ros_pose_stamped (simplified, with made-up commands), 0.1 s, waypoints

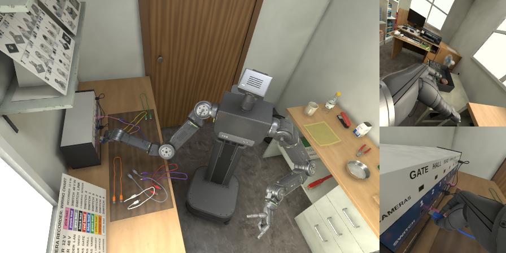R 252 -780 128, 28 -41 -87, -82 -57 1, 3, tips 14 29 105, 13 50 105, 6 38 52, -8 36 47, -19 35 43. L 501 181 201, 56 -74 -37, -76 -64 11, 61, tips 13 11 103, 13 -88 104, 5 -37 62, -8 -34 56, -18 -32 50. Base. Camera 914 -106 1282, -64 -13 -76, -29 95 8
right_pose: {position: {x: 0.2524, y: -0.7804, z: 0.1279}, orientation: {x: 0.856, y: -0.449, z: 0.226, w: 0.123}}
right_gripper: {position: 0.0028}
right_thumb: {thumb_x: 0.0144, thumb_y: 0.0288, thumb_z: 0.1047}
right_index: {index_x: 0.0131, index_y: 0.0505, index_z: 0.1049}
right_middle: {middle_x: 0.0056, middle_y: 0.0380, middle_z: 0.0524}
right_ring: {ring_x: -0.0084, ring_y: 0.0364, ring_z: 0.0470}
right_little: {little_x: -0.0186, little_y: 0.0352, little_z: 0.0428}
left_pose: {position: {x: 0.5011, y: 0.1806, z: 0.2008}, orientation: {x: 0.763, y: -0.321, z: 0.487, w: 0.280}}
left_gripper: {position: 0.0606}
left_thumb: {thumb_x: 0.0127, thumb_y: 0.0106, thumb_z: 0.1032}
left_index: {index_x: 0.0131, index_y: -0.0883, index_z: 0.1041}
left_middle: {middle_x: 0.0047, middle_y: -0.0370, middle_z: 0.0621}
left_ring: {ring_x: -0.0085, ring_y: -0.0338, ring_z: 0.0556}
left_little: {little_x: -0.0183, little_y: -0.0324, little_z: 0.0503}
base: {forward: 0.0000, left: 0.0000, turn_left: 0.000}

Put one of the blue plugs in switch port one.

right_pose: {position: {x: 0.2591, y: -0.7846, z: 0.1285}, orientation: {x: 0.870, y: -0.438, z: 0.199, w: 0.104}}
right_gripper: {position: 0.0000}
right_thumb: {thumb_x: 0.0149, thumb_y: 0.0405, thumb_z: 0.1008}
right_index: {index_x: 0.0144, index_y: 0.0398, index_z: 0.1011}
right_middle: {middle_x: 0.0055, middle_y: 0.0381, middle_z: 0.0524}
right_ring: {ring_x: -0.0085, ring_y: 0.0357, ring_z: 0.0476}
right_little: {little_x: -0.0182, little_y: 0.0350, little_z: 0.0437}
left_pose: {position: {x: 0.5012, y: 0.1816, z: 0.2005}, orientation: {x: 0.764, y: -0.321, z: 0.483, w: 0.283}}
left_gripper: {position: 0.0605}
left_thumb: {thumb_x: 0.0126, thumb_y: 0.0103, thumb_z: 0.1033}
left_index: {index_x: 0.0133, index_y: -0.0891, index_z: 0.1042}
left_middle: {middle_x: 0.0047, middle_y: -0.0369, middle_z: 0.0620}
left_ring: {ring_x: -0.0085, ring_y: -0.0342, ring_z: 0.0555}
left_little: {little_x: -0.0181, little_y: -0.0322, little_z: 0.0505}
base: {forward: -0.0001, left: 0.0000, turn_left: 0.000}
